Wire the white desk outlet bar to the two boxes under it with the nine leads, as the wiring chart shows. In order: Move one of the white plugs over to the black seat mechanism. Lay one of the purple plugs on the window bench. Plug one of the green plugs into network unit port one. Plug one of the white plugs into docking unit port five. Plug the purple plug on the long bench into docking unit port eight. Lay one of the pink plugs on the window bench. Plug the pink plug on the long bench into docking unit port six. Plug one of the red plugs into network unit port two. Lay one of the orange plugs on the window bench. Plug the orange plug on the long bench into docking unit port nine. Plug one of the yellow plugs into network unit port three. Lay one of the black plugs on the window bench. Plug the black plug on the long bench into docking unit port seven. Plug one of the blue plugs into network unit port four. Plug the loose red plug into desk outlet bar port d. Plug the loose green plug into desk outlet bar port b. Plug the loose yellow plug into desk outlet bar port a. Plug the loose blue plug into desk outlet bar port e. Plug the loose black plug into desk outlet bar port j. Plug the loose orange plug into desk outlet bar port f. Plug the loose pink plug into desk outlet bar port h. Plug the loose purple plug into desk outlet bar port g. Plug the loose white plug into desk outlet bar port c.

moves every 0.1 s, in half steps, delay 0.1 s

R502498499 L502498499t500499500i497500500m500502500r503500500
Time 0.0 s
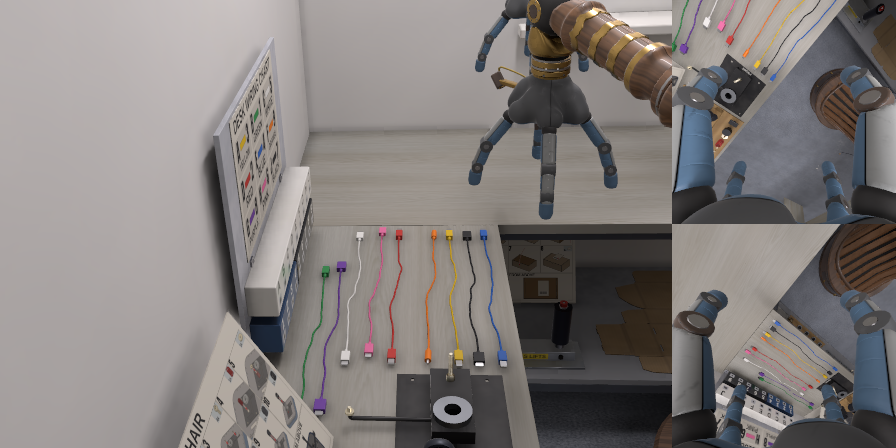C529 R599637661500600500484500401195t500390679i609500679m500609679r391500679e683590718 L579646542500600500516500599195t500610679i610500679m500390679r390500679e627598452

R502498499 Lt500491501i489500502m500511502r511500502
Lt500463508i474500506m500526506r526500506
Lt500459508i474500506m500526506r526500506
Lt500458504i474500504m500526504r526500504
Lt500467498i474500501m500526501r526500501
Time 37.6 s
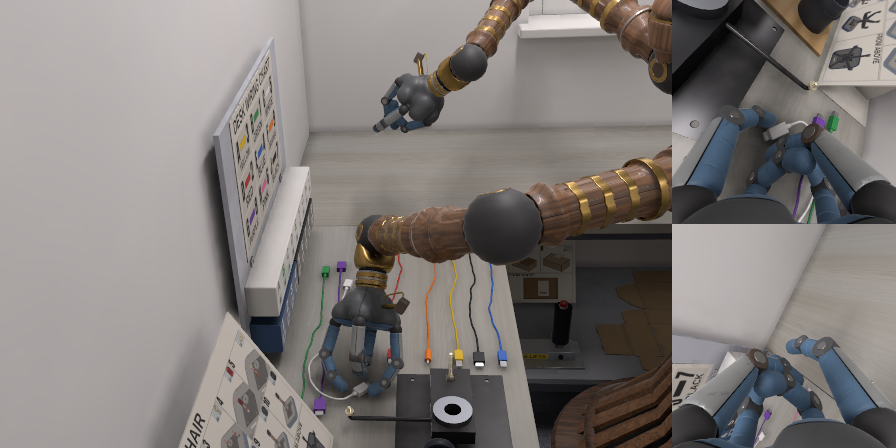C529 R518680694432563538554578469000t500521644i517500679m500477610r483500679e629602743 L497737521482572433482430431000t500480644i527498677m500523609r473499677e553637487

Li487499498r513499498
Li486499497r514499497
Li487498497r512498497
Li492497496r508497496
Li495496495r504496495
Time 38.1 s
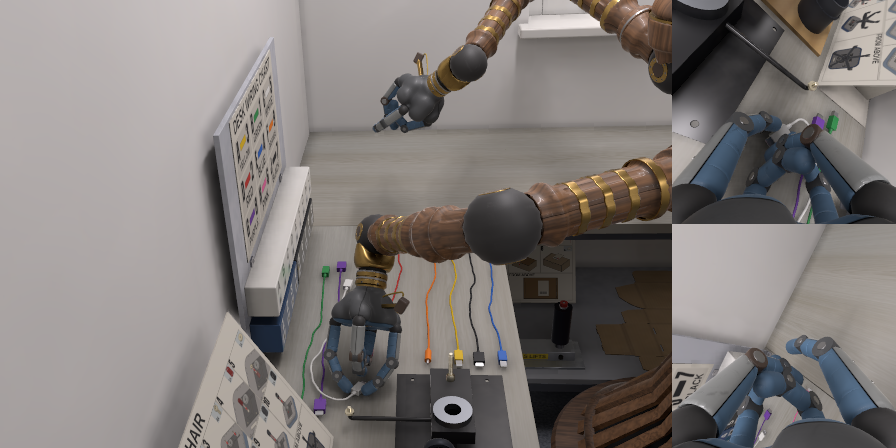C529 R518680694432563538554578469000t500521643i517500679m500477610r483500679e629602743 L497737521482572433482430431000t500479644i517499678m500523609r483499678e553637487

R501500496 L500500498i503496498r497495498
R497504485500504500500 L503488497i509496499r493495499
R493510469500510500500 L503472497500502500500i511498500r492497499
R485520445499520498500 L504442493500506500500i506502501r495501500
R477530424499530498500 L507418487500510500500i499504502r501504502
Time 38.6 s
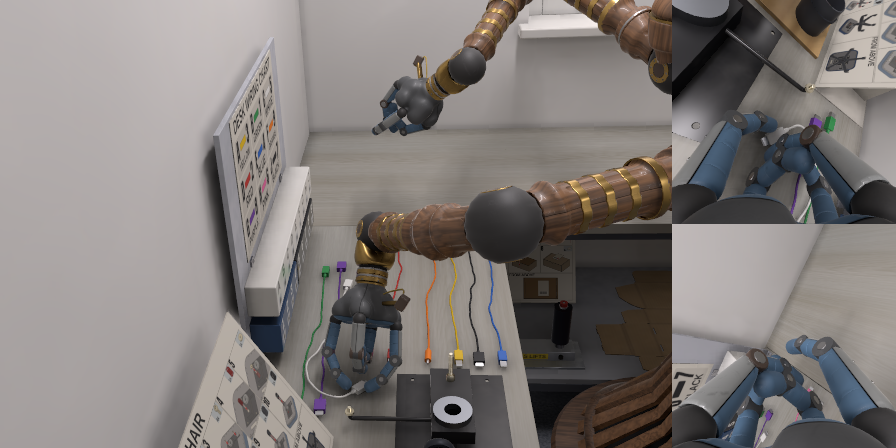C529 R517682690434563542553578466000t500521644i517500679m500477610r483500679e618605738 L497732521481572433481430431000t500479643i525495675m500523610r476494675e554633484

R481528427500528498500 L506426483500512502500i494504502r505505502e516442475
R491514461 L505464489498508500500i494503502r505504502
R500502490 L505490497i497502501r503502501
hold
hold
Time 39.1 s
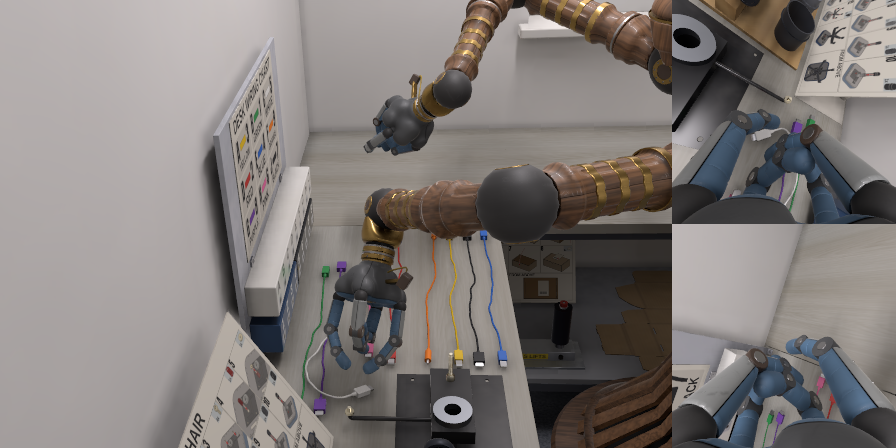C529 R514687679442564551548577458000t500521643i517500679m500477610r483500679e604609729 L498721518477571434476430433000t500479644i520500678m500523609r480500678e557624481

hold
R496506485500506500500 L505472489500508500500
R491512471498512500500 L510444478500520502500
R491514463499514498500 L514440468498528501500
R491514461499516498500 L519450465498532501500
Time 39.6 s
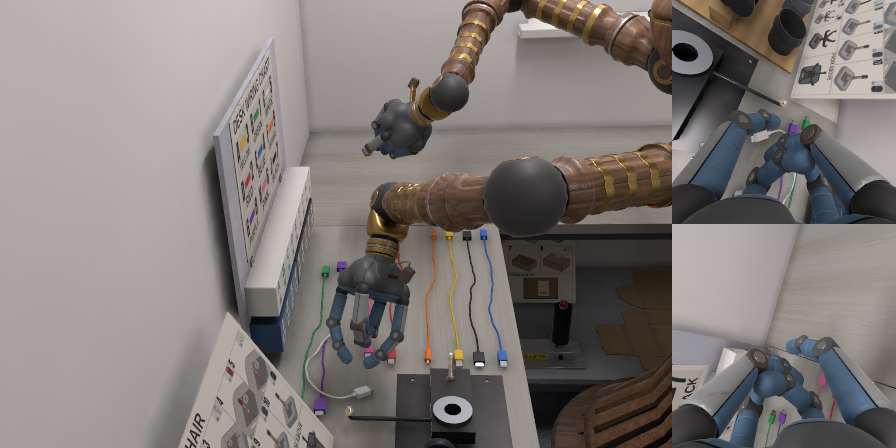C529 R512689675445565553546576455000t500521644i517500679m500477610r483500679e597612723 L499713515470571436470429436000t500479643i520500678m500523609r480500678e562616474

R482526440499524498500 L517456463498534501500e550442446
R473536415498532500500 L516462461498536501500e554450447
R470542402499536498500e408552373 L516466461498536501500e561472435
R470542402499536498500e421522359 L518466461497534503500e568492424
R470538404498536500500e434494348 L518462461499534504500e575488430
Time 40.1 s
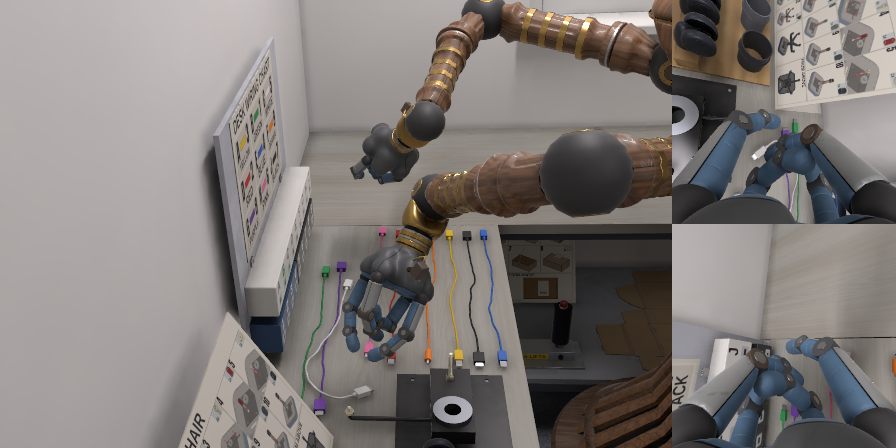C529 R506698655463567564534574442000t500521643i517500679m500477610r483500679e576622695 L502703505449569448452427451000t500479645i520500678m500523609r480500678e579605456

R471536407498536500500e448488343 L518462461499536504500e585488428
R469536408496536499500e460500342 L517462463497536503500e593502422
R468540410496534501500e470534355 L517464465497534503500e597516423
R468542420496530501500e479562375 L512466466499532504500e597522433
R471548431496528501500e489574386 L512468468499530504500e596506445
